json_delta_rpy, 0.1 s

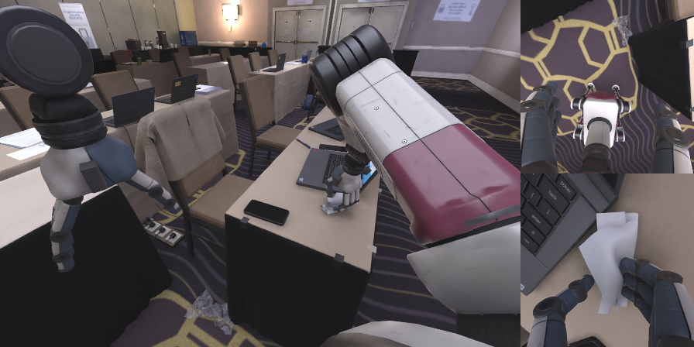R 516 -611 25, 19 -3 -98, -97 12 -19, 38, tips 0 -27 145, 23 26 146, 0 28 147, -23 26 146. L 531 -22 270, 0 0 -100, 0 -100 0, 126, tips 0 76 145, 23 -74 147, 0 -74 147, -23 -74 147. Camera 219 -53 519, 67 -50 -55, -60 -80 0

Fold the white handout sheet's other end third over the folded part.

{"right": {"position": {"x": 1.5, "y": -0.3, "z": 0.3}, "rotation": {"roll": 0.0, "pitch": -0.1, "yaw": -0.2}, "grip": 0.36, "thumb": {"thumb_x": 0.0, "thumb_y": -0.9, "thumb_z": 0.1}, "index": {"index_x": 0.0, "index_y": 2.2, "index_z": -0.3}, "ring": {"ring_x": 0.0, "ring_y": 1.6, "ring_z": -0.4}}}
